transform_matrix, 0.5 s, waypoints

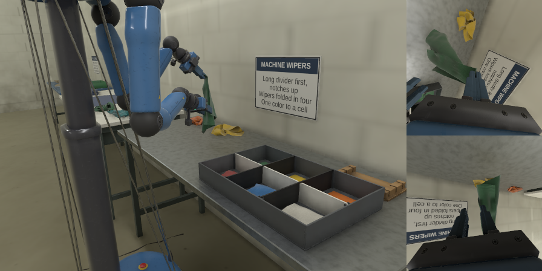R 443 43 225, 80 40 -45, -52 83 -19, 30. L 503 163 374, 72 0 -69, 69 16 71, 2. Base. Camera -281 -1105 512, 50 82 -29, 85 -53 -5
right matrix: -0.300 -0.518 0.801 0.443 -0.383 0.834 0.396 0.043 -0.873 -0.188 -0.449 0.225; gripper: 0.030
left matrix: -0.110 0.685 0.720 0.503 0.987 0.163 -0.005 0.163 -0.121 0.710 -0.694 0.374; gripper: 0.002
base: 0.000 0.000 0.000

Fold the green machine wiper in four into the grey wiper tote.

right matrix: -0.288 -0.454 0.843 0.460 -0.379 0.863 0.335 0.073 -0.880 -0.223 -0.420 0.224
left matrix: -0.109 0.685 0.721 0.504 0.987 0.163 -0.005 0.164 -0.121 0.711 -0.693 0.374; gripper: 0.000
